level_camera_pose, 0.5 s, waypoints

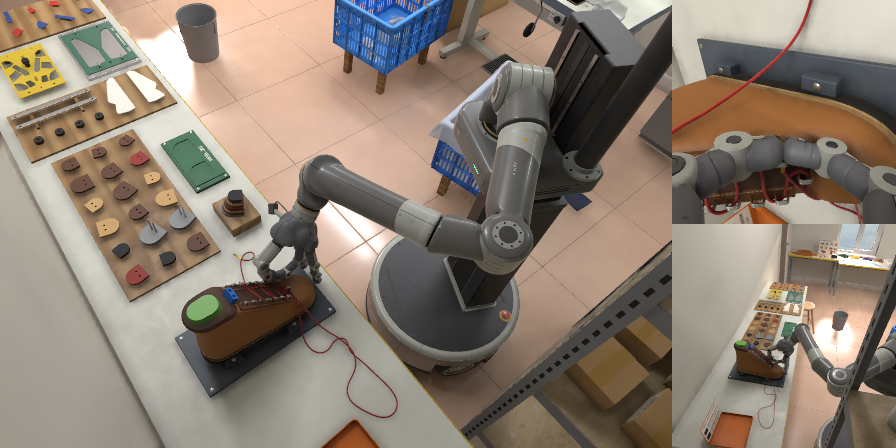R -95 1026 549, -38 79 -48, 69 59 42, 0, tips 0 -12 157, 30 120 161, 0 8 160, -30 120 162. Base. Camera 1128, 4 82 57, 100 -5 0
R476756387462579452569559542000t500500500i500500500m500500500r500500500 B500500500

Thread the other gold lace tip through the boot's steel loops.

R473755393461585465569552550000t500502499i500487509m500495498r500490507
